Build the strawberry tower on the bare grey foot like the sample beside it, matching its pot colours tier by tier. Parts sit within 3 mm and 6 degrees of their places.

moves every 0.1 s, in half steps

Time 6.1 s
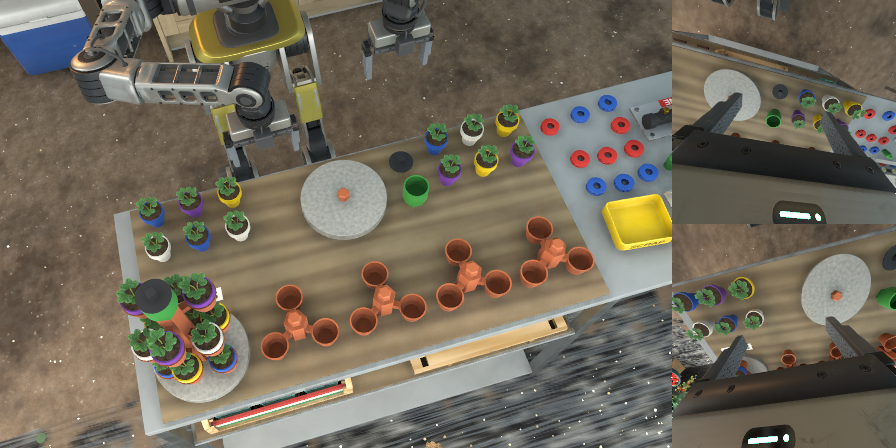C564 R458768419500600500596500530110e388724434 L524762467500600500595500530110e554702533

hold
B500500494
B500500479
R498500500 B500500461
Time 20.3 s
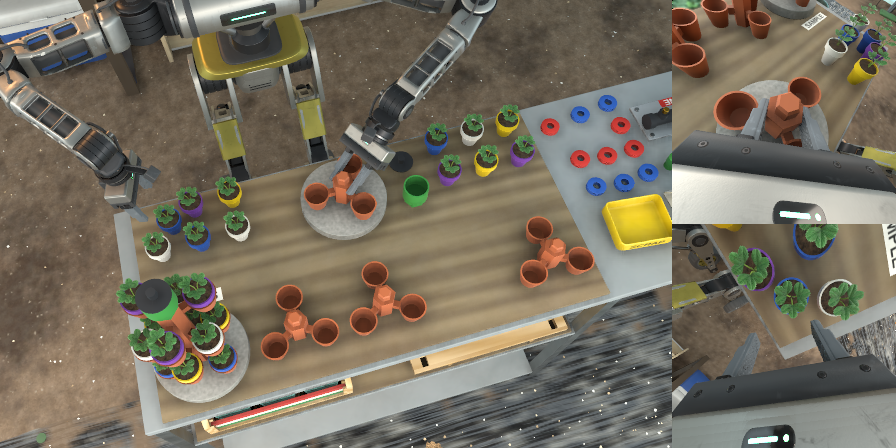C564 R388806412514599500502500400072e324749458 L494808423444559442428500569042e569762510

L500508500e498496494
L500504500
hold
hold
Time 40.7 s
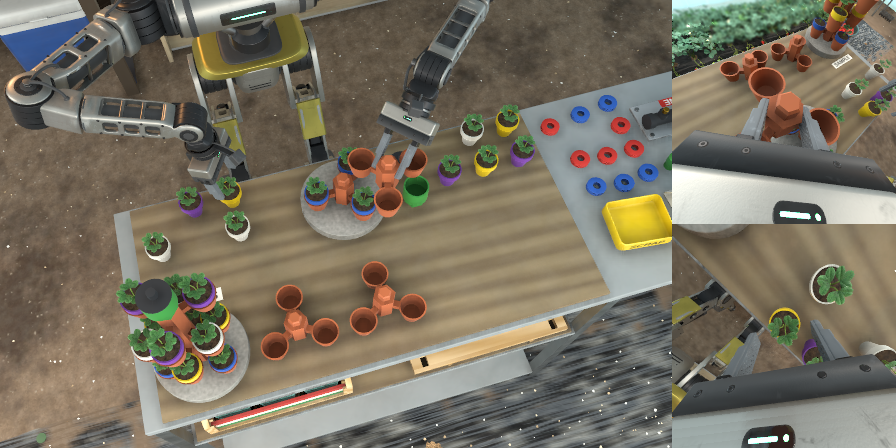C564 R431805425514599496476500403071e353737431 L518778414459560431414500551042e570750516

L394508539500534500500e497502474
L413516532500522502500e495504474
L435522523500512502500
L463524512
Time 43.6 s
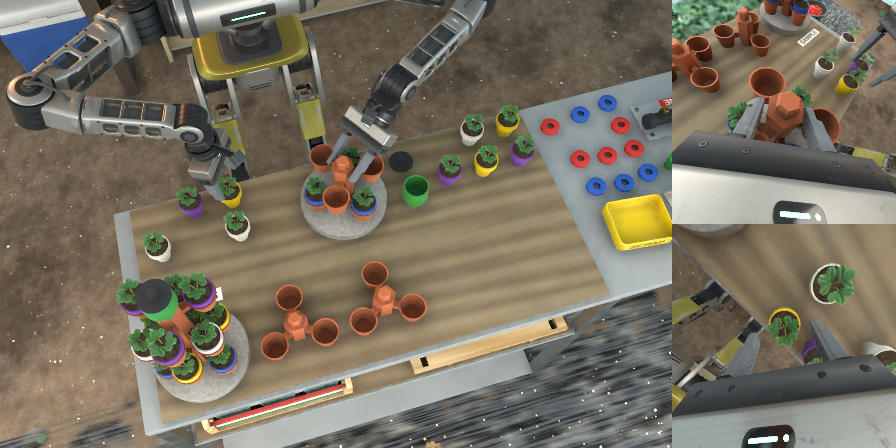C564 R431806425513599496475500403071e353738431 L495792422445560442428500569054e570755511

hold
L500498500
L500490500
L498480500
L502466502
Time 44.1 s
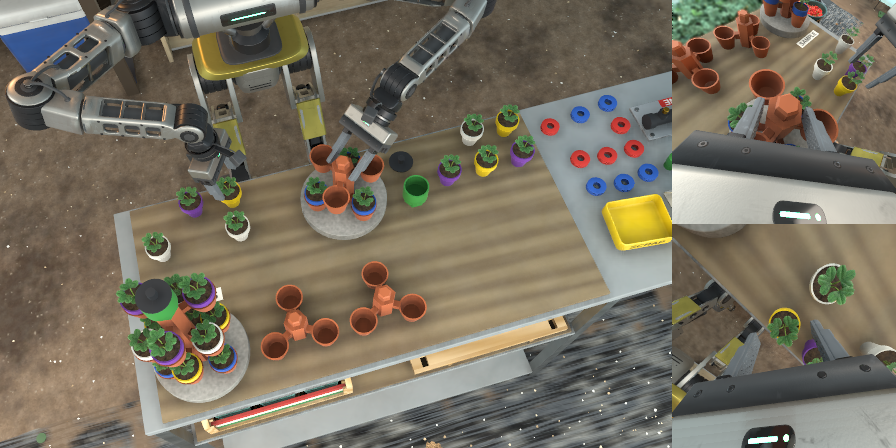C564 R431806425513599496475500403071e353738431 L495790422445560442428500569054e570754511

L508458508
L525468521502500498500
L542484536504498496500
L564500555510496490500
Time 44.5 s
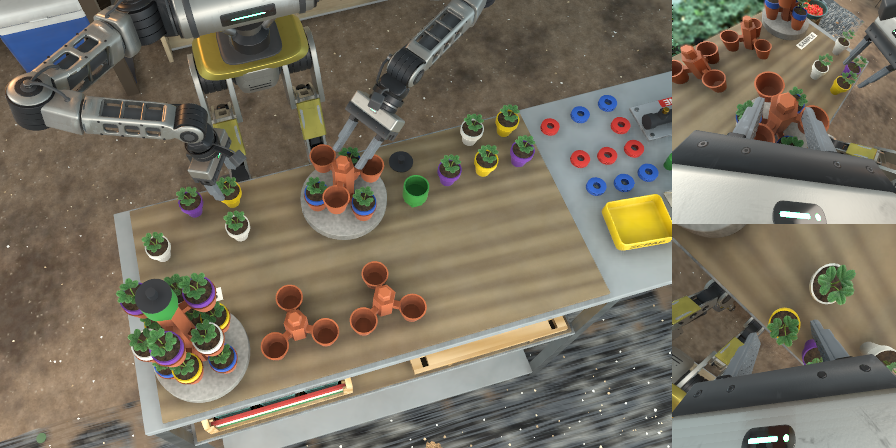C564 R431806425513599496475500403071e353738431 L500784427446562443427500569054e571752517

L581512570517494485500
L595522576523490479500
L603526577527488477518
L611528567531488477500
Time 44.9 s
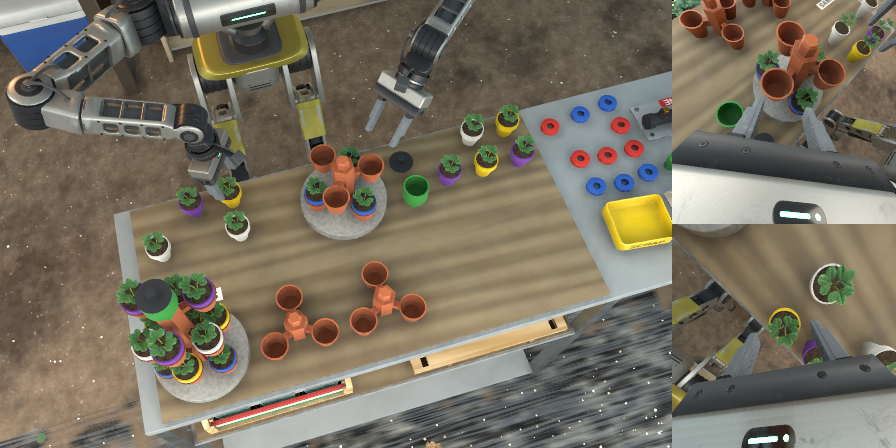C564 R431806425513599496475500403071e353738431 L516787440457574449423500564054e570751536

L620530551531488475500
L627530531531488475500
L630530514533488477500
L630528496533488479500
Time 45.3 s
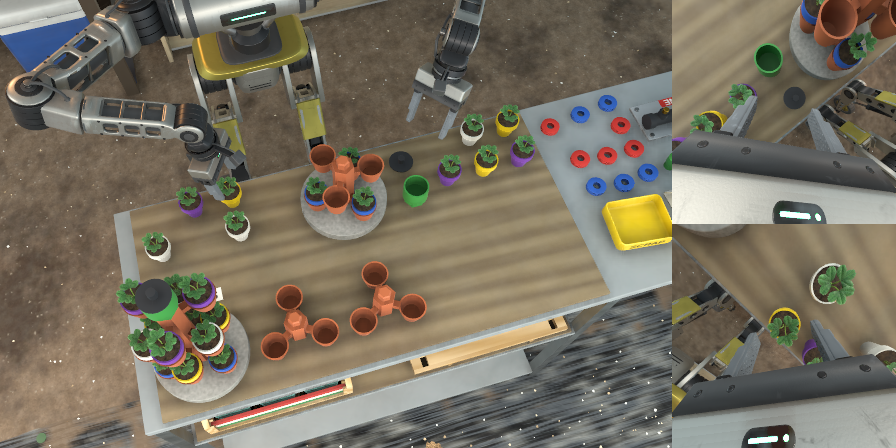C564 R431805425513599496475500403071e353738431 L545793450476591466418500557072e570750539

L627528481531488479500e509498436
Re500496500 L617528477529488481500e507496432
L605532477525490483500
L585534480517494489500
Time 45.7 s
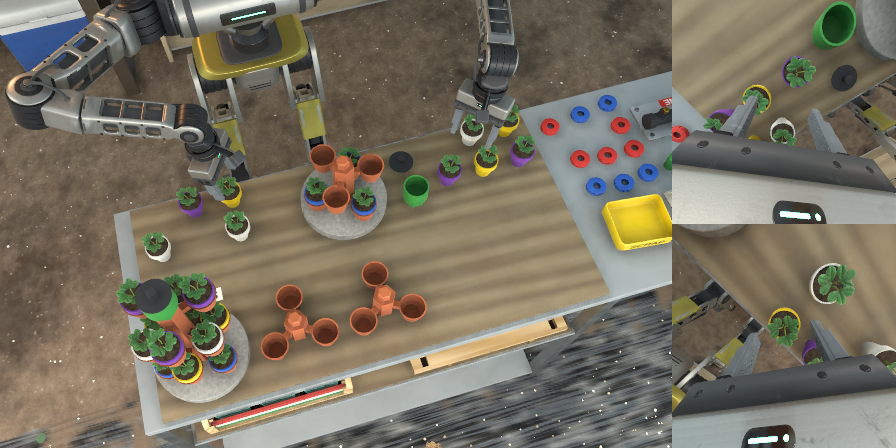C564 R431806425513599496475500403071e353737431 L569799446490598485413499550072e571750527

L561534483508498492500
L534530489
L516524495
hold
